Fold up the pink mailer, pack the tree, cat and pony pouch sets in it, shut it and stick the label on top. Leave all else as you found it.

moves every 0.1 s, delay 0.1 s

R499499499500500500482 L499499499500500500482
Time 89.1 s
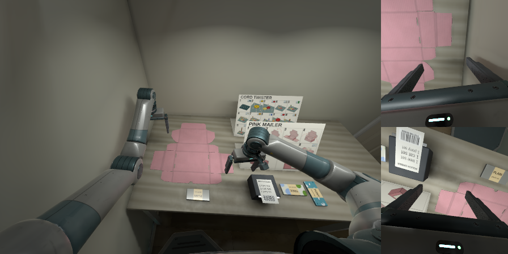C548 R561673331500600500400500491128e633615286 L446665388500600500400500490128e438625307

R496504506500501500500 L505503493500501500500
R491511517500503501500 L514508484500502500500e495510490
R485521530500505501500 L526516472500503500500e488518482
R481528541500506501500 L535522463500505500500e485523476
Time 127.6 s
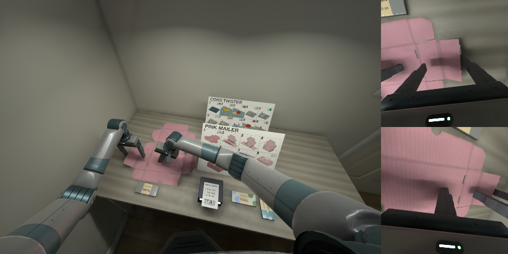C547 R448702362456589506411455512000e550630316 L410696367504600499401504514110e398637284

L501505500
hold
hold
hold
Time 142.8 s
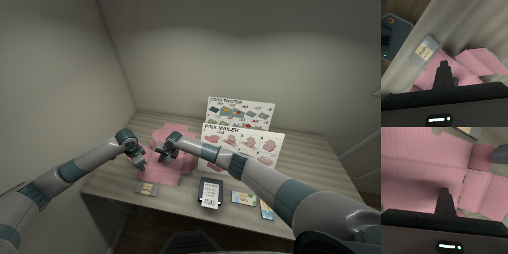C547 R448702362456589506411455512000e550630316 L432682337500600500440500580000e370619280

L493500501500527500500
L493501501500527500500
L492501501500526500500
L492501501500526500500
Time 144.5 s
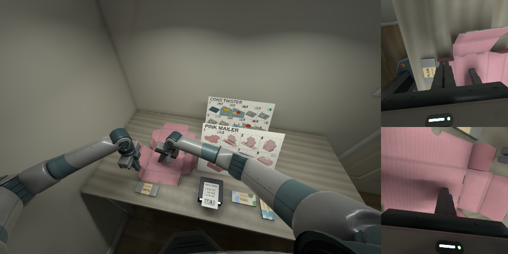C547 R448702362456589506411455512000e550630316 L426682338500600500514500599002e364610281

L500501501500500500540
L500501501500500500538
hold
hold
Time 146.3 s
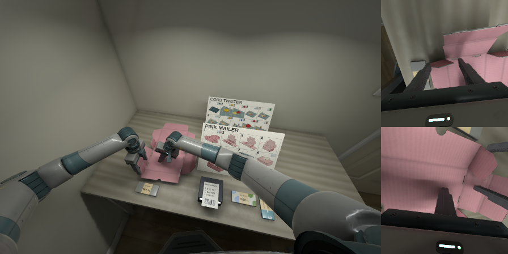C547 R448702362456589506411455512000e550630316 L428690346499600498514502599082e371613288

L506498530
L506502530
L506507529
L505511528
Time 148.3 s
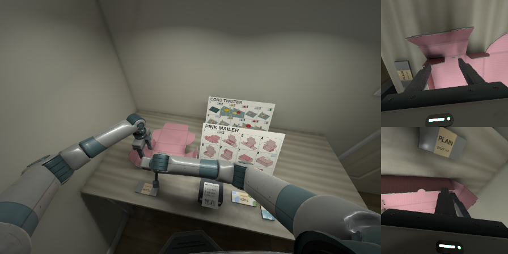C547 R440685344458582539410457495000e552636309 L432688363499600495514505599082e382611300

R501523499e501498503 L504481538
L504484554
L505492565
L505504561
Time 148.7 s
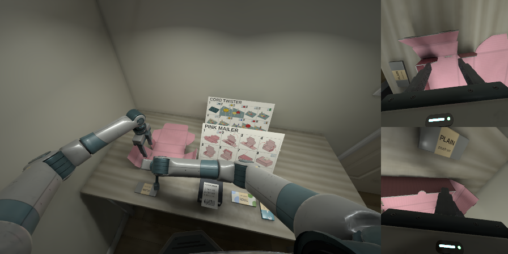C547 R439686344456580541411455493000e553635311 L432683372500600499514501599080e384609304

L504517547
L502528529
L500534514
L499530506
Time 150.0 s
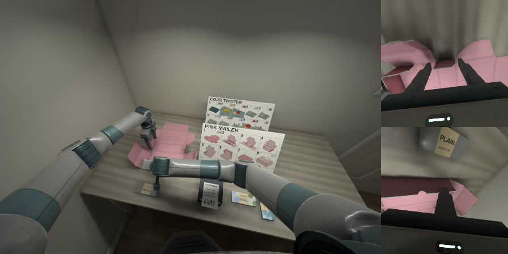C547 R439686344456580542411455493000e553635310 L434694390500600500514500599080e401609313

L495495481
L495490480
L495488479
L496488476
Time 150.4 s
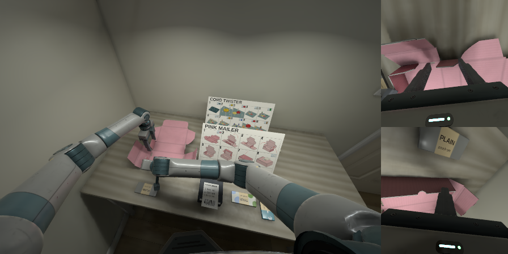C547 R439686344456580542411454493000e553635310 L433692386500600501514499599082e396610310

L497491474
L496494472
L496498471e483500489
L496501470
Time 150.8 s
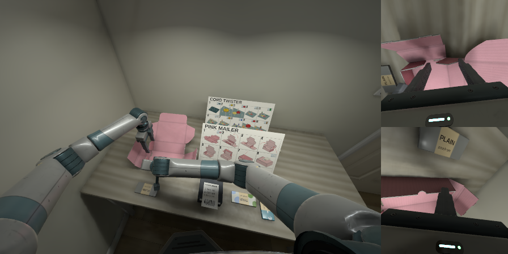C547 R439686344456579542411454493000e553635310 L433687379500600503514497599082e389610306

L496504470
L496508470
L495512471
R500520499 L495516472
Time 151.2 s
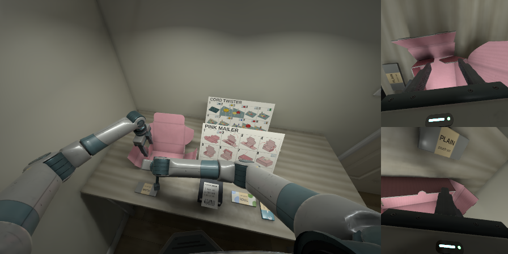C547 R439686344456579542411454493000e553635311 L432686371500600504514496599081e383610302

R500508499 L495521476
R501494500 L495524481
R509481498495501496500 L496523487
R521470496494502494500
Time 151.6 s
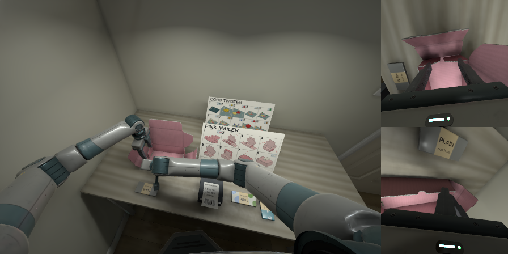C547 R440686343457581540411456494000e553634311 L432687366501600504514496599078e380611298

R539470490491503492500
R554477482488503489500e525489512 L498523489
R565486478486504487500
R569490476485504486500
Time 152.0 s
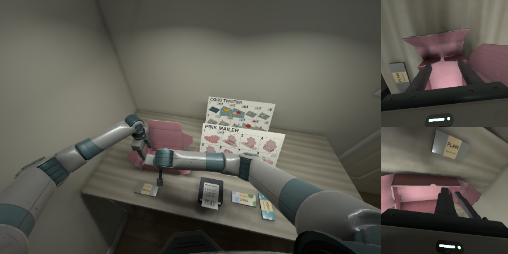C548 R452677340466588534407463501000e557630315 L432687365500600502514498599078e379611297

R571492477486504486500
R572493480486503486500e538490505
R572494482486503487500e540490503
R573494485486502487500e544482507
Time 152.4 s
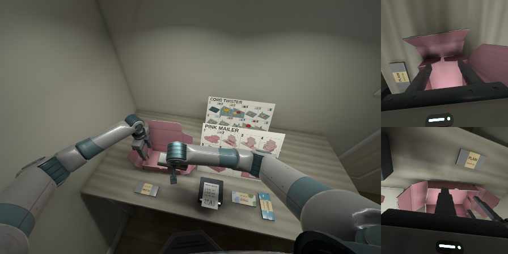C548 R474674333480596521403478509000e568628317 L432686365500600502514498599078e380611297

R573494487487502488500e548474511
R573495490487501488500
R571499498488501489500
R567503509489501490500
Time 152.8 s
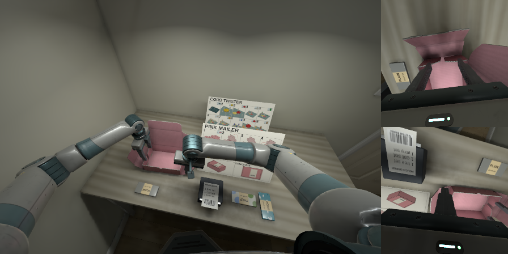C548 R494673330491599510401489513000e583621319 L432686365500600502514498599078e379611297

R555510527
R543515540495500496500
R529517544
R519514539499500499500
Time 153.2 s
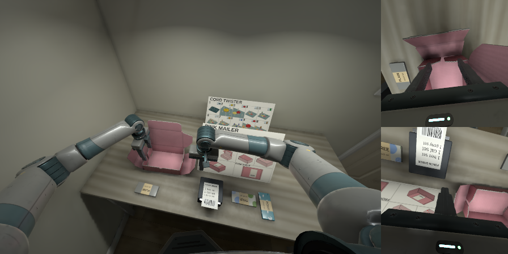C548 R514676337499600500401499514000e595615319 L431686365500600502514498599078e379611297

R511510526
hold
hold
hold
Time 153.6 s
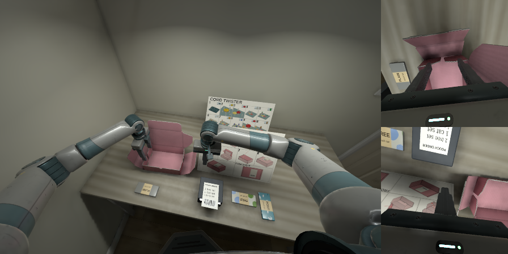C548 R518679345500600499401500514000e598613320 L432686365500600502514498599078e379611297

hold
hold
hold
R498500501
R498501501
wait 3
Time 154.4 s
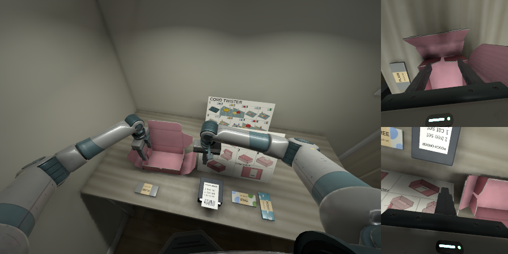C548 R518679346500600500401500514000e598613320 L432686365500600502514498599078e379611297

R488508501501500503540 L497523491498500500478
R477515503501500507540
R462518505502500513540e491518490
R453515507503500519514e492521487
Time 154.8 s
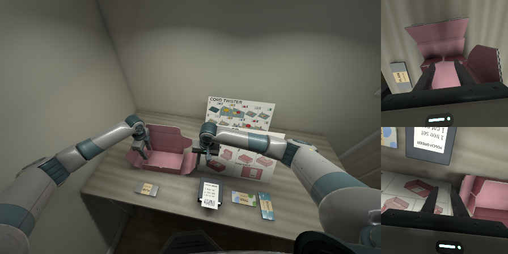C547 R514682347496600501401496514046e597614320 L432687364500600501514499599056e379611297

R449512508503500521500
R450509507503500521500
R447510508503500516500 L498520494
R447515508
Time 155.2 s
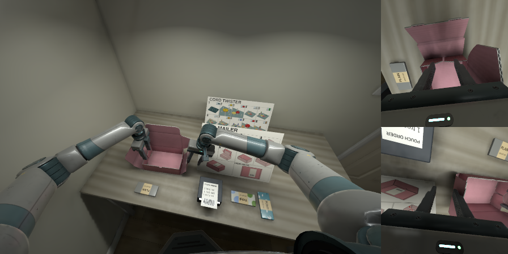C547 R499684349474597503404474513050e595619317 L430687365499600501513499599056e378612298

R453504508
R459502507
R463502506
R465505505501500499500
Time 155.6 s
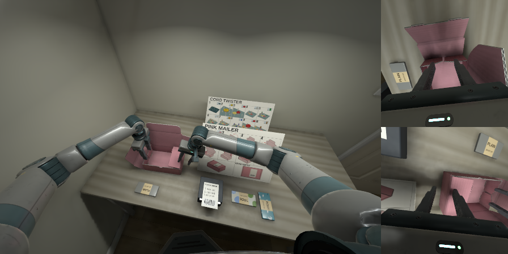C547 R486686351469595504406469513050e587623317 L431687365500600501513499599056e379612298

R476507504505501494500
R487511502510501489500
R495514501514501485500
R498517501516502483500
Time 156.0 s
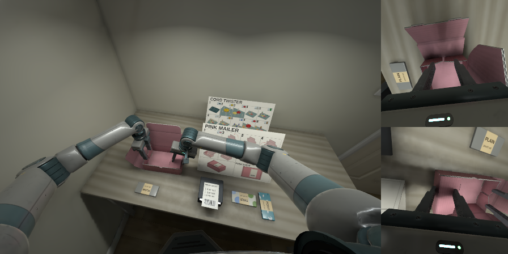C547 R479688352476597510404475512051e577623320 L432687364500600501513499599057e379612297

R499519502517503483500e467509498
R501520502518504483500
R506517502519504485500e475506498
R511515501520503487500e483499502
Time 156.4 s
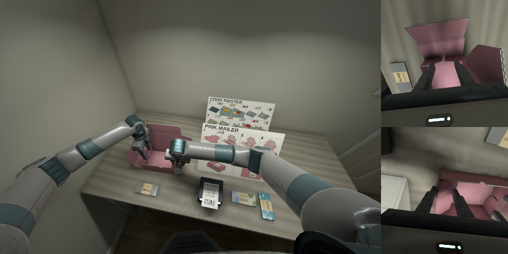C547 R479693352494596529401491512051e568625320 L432687365500600501513499599057e380612297

R515511501519503490500e491493507
R515507501516502492500e494490509
R511504501e496491508
R506502501505501497500
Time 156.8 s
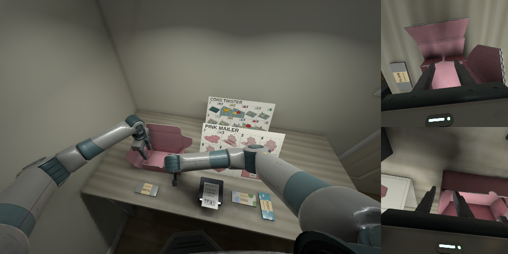C547 R483696352505589546401498513051e563624321 L432687365500600501513499599057e380612297

hold
hold
hold
R501500501500500500460 L497520494499501500469
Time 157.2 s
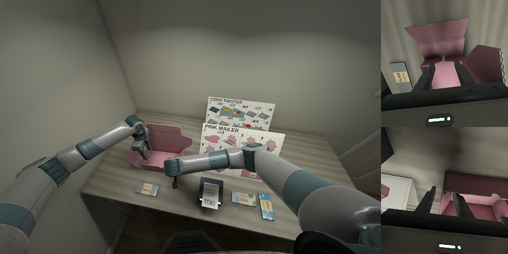C547 R484696352507586550401500514051e563623322 L432687364500600501513499599057e380612297

R501500501500500500460
R501500501500500500460
R503501500499500499500
L498519501
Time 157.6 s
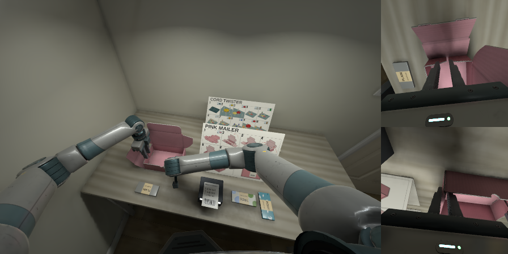C547 R484696353507586550401499514016e563623323 L432688363500600499514501599027e380612298

hold
R499501500 L498517500
L498504496
L499491492503499500500
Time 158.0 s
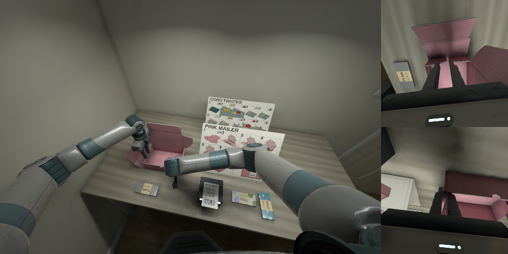C547 R485696353507586550401500515012e563623322 L432688363500600498514502599027e380611298

L501482490503494500500
R499499499500499500504 L505475489503488499500
L510478491502482499500
L513486493501478499500
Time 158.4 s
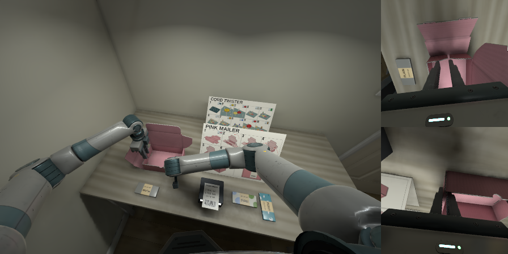C548 R485696351507587549401500514010e564623320 L433683358500600500507500600026e378611294

R502499499500500500500 L514494496501476499500
R502500500500500500504 L514498498501475499500
R501500500 L514499499501475499500
L514499499501475499500
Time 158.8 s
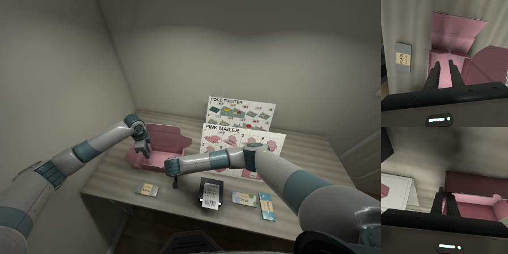C548 R485696351507587549401500514009e564623321 L436681358501600501481499598026e379613293

L514498498501475500500
L514498498501475500500
L515499498501475500500
L515499498501475499500
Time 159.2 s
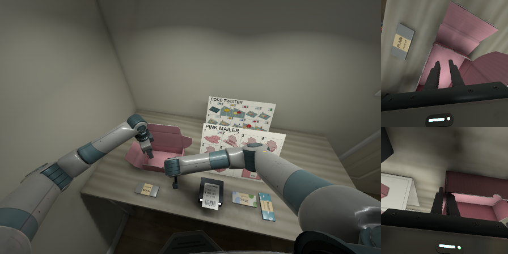C548 R485696351507587550401500514009e564623321 L441680358501600503455498589026e382616293

L514499499501475499500
L514499498501475499500
L514498498501475499500
L513498498501475499500
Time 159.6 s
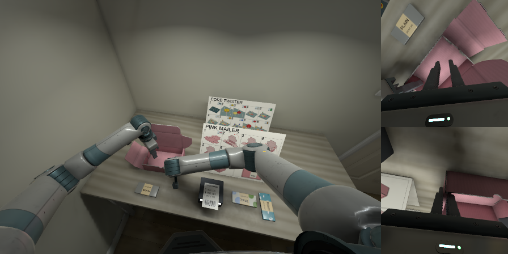C548 R485696351507587549401500514009e564623321 L445680357501600504432498573026e386620293

L514498498500475499500
L515499500500475499500
L518499503501475499500
L522499508501475499500
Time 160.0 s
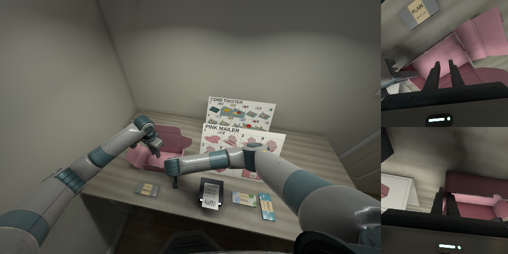C548 R485696351507587549401500514009e564623321 L449680357501600504415499552026e390623293

L526499513501475499500
L531499517501476499500
L542500516501478499500
L553499512501482499500
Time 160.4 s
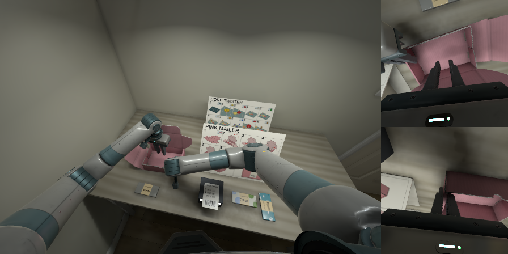C548 R485696351507587549401500514008e563623321 L457680362501600506404500527026e399626295

R501501499e499497503 L563500504
R501503499e498495505 L564501498501494500500e549503515
R501505499e497493506 L552508496
R501507499e496493506 L534514496
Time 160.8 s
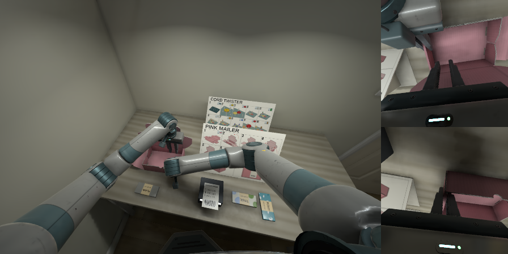C548 R485697351507587550401500514008e563622321 L473680364501600506401500515026e414629300

R501510499e496493506 L516519498
R501511499e496494505 L506519499
R501512499 L501514500
L500509500
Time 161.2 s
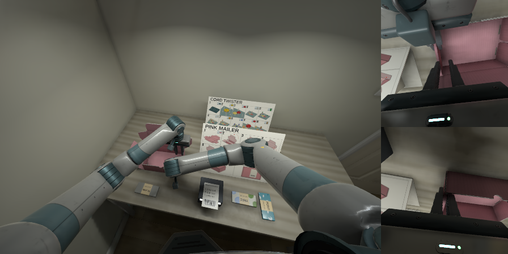C548 R484697352507586551401500514009e562619325 L482685364501600507401500514026e420630302

hold
hold
hold
hold
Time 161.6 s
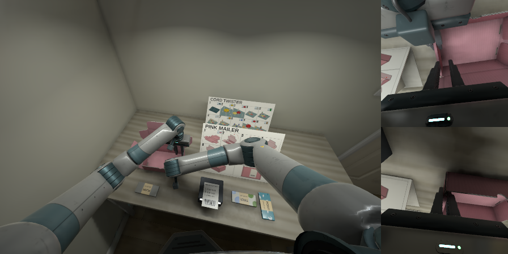C547 R484698353507586550401500514009e562619326 L482685364501600507401500514026e420630302

R501508499499500500509
hold
L500510500
L500514500
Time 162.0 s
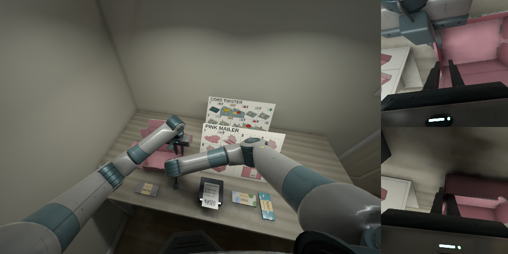C548 R485699352507586550401500514009e562619325 L482685364502600506401501514026e420630302

L500518500
R500501500 L499523500
L499524500
hold
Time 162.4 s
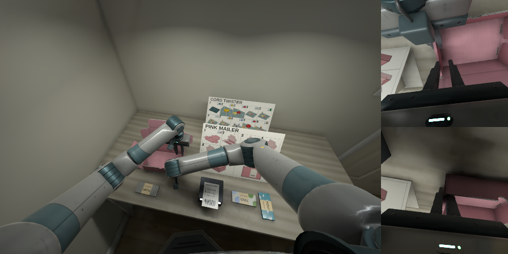C547 R485700353507586550401500514009e562619326 L482685365502600506401501514025e421630303

L499524500
hold
hold
hold
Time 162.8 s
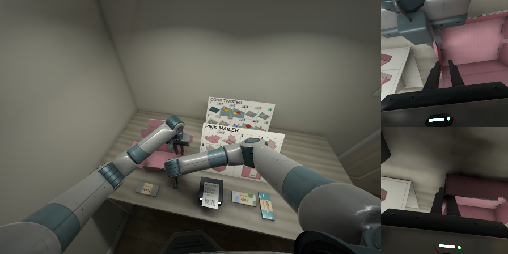C547 R485700353507586550401500514009e562619326 L482685365503600505401502515025e421630303

hold
hold
hold
L499524499
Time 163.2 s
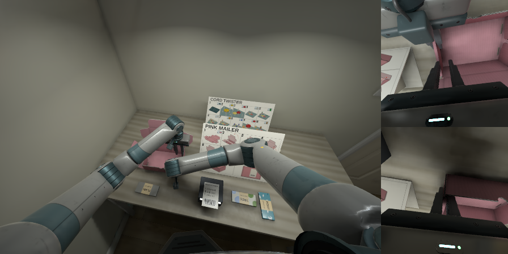C547 R485700353507587550401500514009e562619326 L482685365503600505401502515025e421630303

L499525499
hold
hold
hold
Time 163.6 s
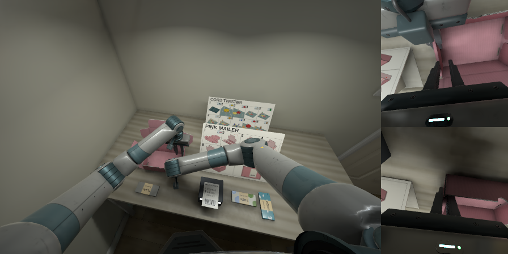C547 R485700353507587550401500514009e562619326 L482686365503600505401502515025e421630303

hold
hold
L499509499
L498495499
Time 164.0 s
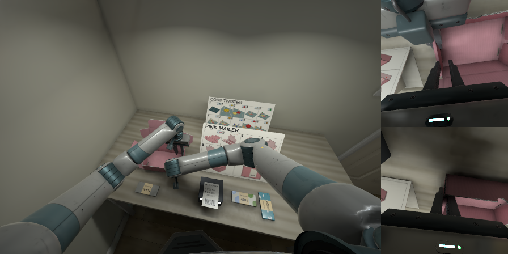C547 R485700353507587550401500514009e562619326 L482686365503600505401502515025e421630303

L489480499
R501500499 L477468499
R503499495e501497502 L460463495501500501500
R506499489500501500500e502494503 L448468490e452484498
